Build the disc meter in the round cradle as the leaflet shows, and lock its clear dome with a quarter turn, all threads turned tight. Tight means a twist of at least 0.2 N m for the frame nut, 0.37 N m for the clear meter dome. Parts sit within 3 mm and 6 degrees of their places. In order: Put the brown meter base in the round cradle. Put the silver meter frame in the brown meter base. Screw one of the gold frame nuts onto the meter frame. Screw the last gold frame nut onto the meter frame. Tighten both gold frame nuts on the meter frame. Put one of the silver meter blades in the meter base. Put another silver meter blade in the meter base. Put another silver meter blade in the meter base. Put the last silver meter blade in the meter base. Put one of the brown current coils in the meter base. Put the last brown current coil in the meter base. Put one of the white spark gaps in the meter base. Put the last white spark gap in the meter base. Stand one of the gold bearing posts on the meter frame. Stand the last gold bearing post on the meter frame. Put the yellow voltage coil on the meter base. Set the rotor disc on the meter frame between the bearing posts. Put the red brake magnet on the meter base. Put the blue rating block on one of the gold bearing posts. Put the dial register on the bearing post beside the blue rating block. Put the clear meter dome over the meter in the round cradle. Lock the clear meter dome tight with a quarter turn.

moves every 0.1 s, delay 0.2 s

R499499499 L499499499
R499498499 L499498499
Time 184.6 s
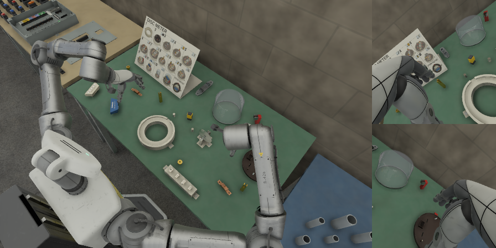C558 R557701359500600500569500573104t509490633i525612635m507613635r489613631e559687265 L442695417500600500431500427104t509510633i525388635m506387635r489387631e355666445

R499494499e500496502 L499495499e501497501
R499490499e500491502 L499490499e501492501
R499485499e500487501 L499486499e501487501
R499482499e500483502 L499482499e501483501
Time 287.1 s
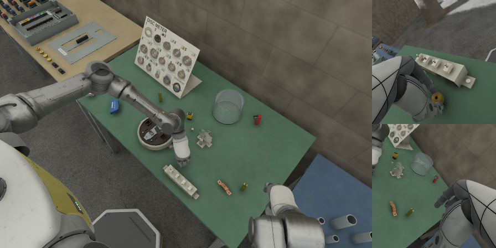C558 R564682295499600500523500597054t511502634i516599635m507547580r489543571e525609192 L496753362500600500469500595007t516466634i517432635m507453578r489456569e417662408

Lt501484495m500500497r500500497
Lt501484495m500500497r500499497
Lt501484495m500500497r500499497
Lt501484495m500500497r500499497
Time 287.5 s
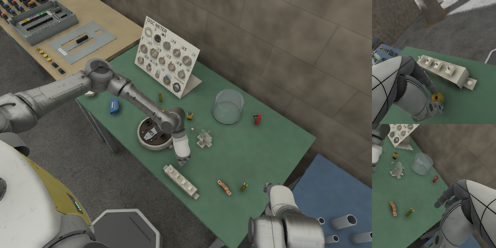C558 R564682295500600500523500597054t511502634i516599635m507547580r489543571e525609192 L496751362500600500469500595007t516466634i517433635m507453574r489456565e417659409

L498499499t501484495m500500497r500499497e496511498
Lt501484495m500500497e489528496
Lt501484495m500499498r500499499e484539493
Lt501484495m500499498r500499499e484542489
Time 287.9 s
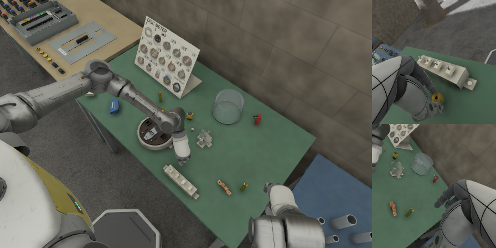C558 R564682295499600500523500597054t511502634i516599635m507547580r489543571e525609192 L496751362500600500469500595007t516466634i517433635m507453570r489455561e416661409

Lt501484495m500499499e486543484
Lt501484495e488543480
Lt501484495e491541476
Lt501484495e494539473
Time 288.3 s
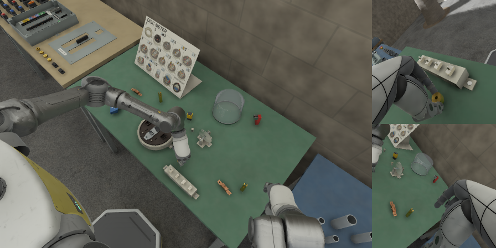C558 R564682295500600500523500597054t511502634i516599635m507547580r489543571e525609192 L496751362500600500469500595007t516466634i517433635m507452568r489454560e409678405

Lt501484495e497532474
Lt501484495
Lt501484495
Lt500484495
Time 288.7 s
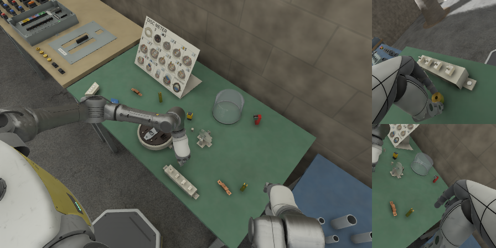C558 R564682295500600500523500597054t511502634i516599635m507547580r489543571e525609192 L496751362500600500469500595008t516466634i517433635m507452568r489454560e405694395

Lt500484495
L498499500t500484495
L495496502500498500500t500484495
L490490506500495500500t500484495
L482486512499487500500t500484495
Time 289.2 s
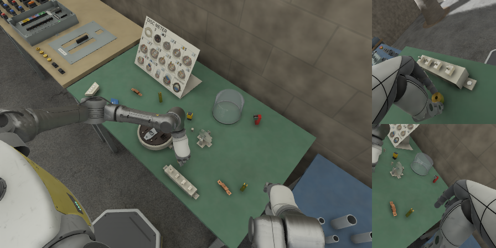C558 R564682295499600500523500597054t511502634i516599635m507547580r489543571e525609192 L496751362500600500469500595008t516466634i517433635m507452568r489454560e405695394

L474485518499477500500t500484495
L469486521500471500500t500484495e448515506
L467486522500468500500t500484495e446516500
L466487523499467500500t500484495
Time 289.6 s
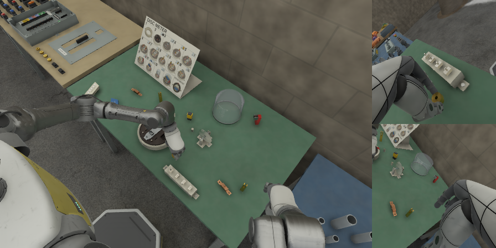C558 R564682295499600500523500597054t511502634i516599635m507547580r489543571e525609192 L488745368500600500446500584008t516466634i517433635m507452568r489454560e393697398

L467487523499467500500t500484495
L467489523500467500500t500484495
L466490523500467500500t500484495
L467491523500468500500t500484495e462516479
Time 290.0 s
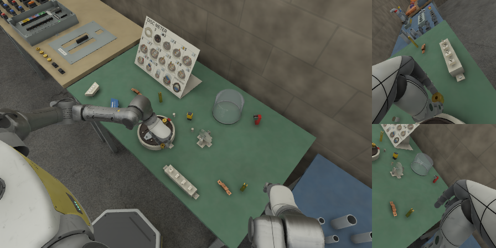C558 R564682295499600500523500597054t511502634i516599635m507547580r489543571e525609192 L474739378500600499413501549008t516466634i517433635m507452568r489454560e370703397

L468493522500469500500t500484495
L472497519500474500500t500484495
L477500516500480500500t500484495
L483504512500486501500t500484495
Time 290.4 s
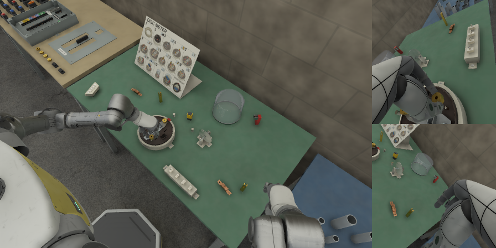C558 R564682295499600500523500597054t511502634i516599635m507547580r489543571e525609192 L460736388501600498400501505008t516466634i517433635m507452568r489454560e352709389

L488508507501492501500t500484495
L493508504t499484495
Lt499484495
L498500500500500500500t499484495
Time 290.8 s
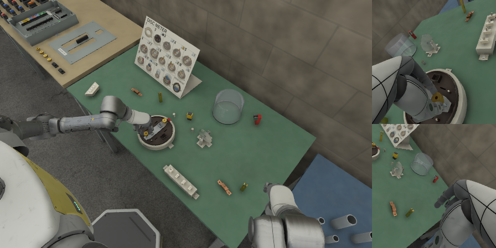C558 R564682295499600500523500597054t511502634i516599635m507547580r489543571e526609192 L454738392501600499401501487008t516466634i517433635m507452568r489454560e345712383

Lt499484495
L499499500t499484495
Lt499484495
Lt499484495
L500499500t499484495
Lt499484495
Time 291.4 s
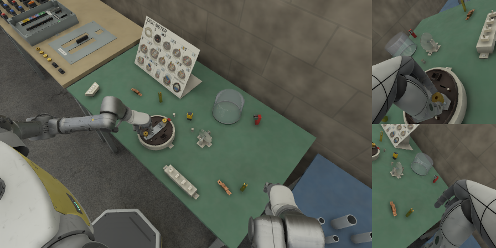C558 R564682295500600500523500597054t511502634i516599635m507547580r489543571e526609192 L454739392501600499401501487008t516466634i517433635m507452568r489454560e345712383

Lt499484495
Lt499484495
Lt499484495
Lt499484495
L498501500t499484495
L498502501499500500500t499484495
L498503501t499484495
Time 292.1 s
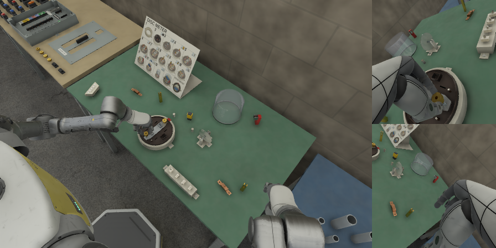C558 R564682295500600500523500597054t511502634i516599635m507547580r489543571e526609192 L454739392501600499401501487008t516466634i517433635m507452568r489454560e345712383

L498504500t499484495
L498504500t499484495
L499504500t498484495
L499504500t498484495
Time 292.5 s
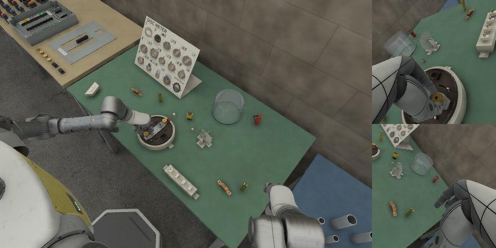C558 R564682295500600500523500597054t511502634i516599635m507547580r489543571e526609192 L454740393501600498401500487008t516466634i517433635m507452568r489454560e344712383

L499504499t498484495
L498504499t498484495
L498503500t498484495
Lt498484495
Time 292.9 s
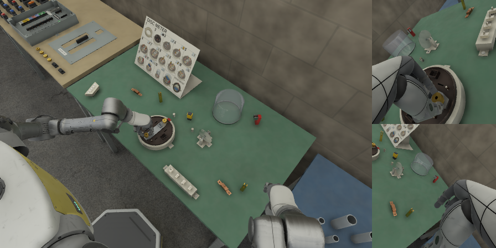C558 R564682295500600500523500597054t511502634i516599635m507547580r489543571e526609192 L454742393501600498401500487008t516466634i517433635m507452568r489454560e344713382

L499501500t498484495
Lt498484495
Lt498484495
Lt498482494i503517494
L499499499501498500500t498480493i503519493
L500498499502503500500t498480493
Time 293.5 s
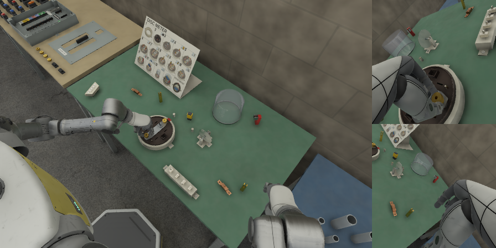C558 R564682295500600500523500597054t511502634i516599635m507547580r489543571e526610192 L454743393501600498401501487008t516466634i517433635m507452568r489454560e344713381

L500499499502526500500t498480493
L499499500501549500500t498479493e502456556
L499499501499558500500t498479493
L499499501499560500500t498480493e529452551
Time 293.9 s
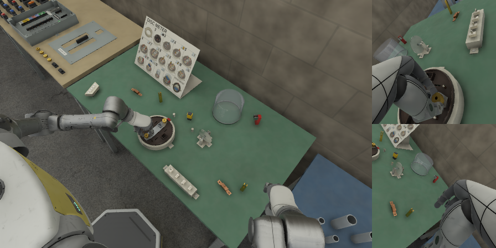C558 R564682295500600500523500597054t511502634i516599635m507547580r489543571e526610192 L454743392500600501401500511007t516466634i517433635m507452568r489454560e344710386

L498498501499560500500t498480493
L498498501499560501500t498480493e551472527
L499498500499561501500t498480493
L499498500499561501500t498480493
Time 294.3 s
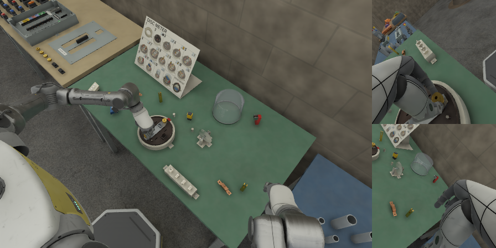C558 R564682295500600500523500597054t511502634i516599635m507547580r489543571e526609192 L454743392500600501446499584007t516465634i517433635m507452568r489454560e354690408

L499498500499561501500t498480493
L500498500499561501500t498480493e559476505
L500498500500561501500t498480493e558461508
L500498500501555501500t498486496i502514496e553452509
